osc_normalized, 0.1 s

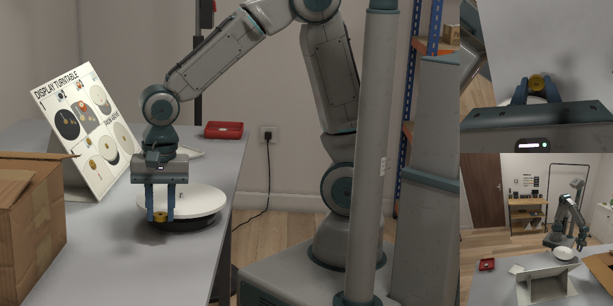R 294 310 74, 1 0 -100, 65 76 0, 29. Base. Camera -662 1036 580, 69 -66 -30, -69 -73 2

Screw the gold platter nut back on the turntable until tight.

[0.004, -0.003, 0.009, -0.001, 0.000, 0.015, 1.00, 0.000, 0.000, 0.000]
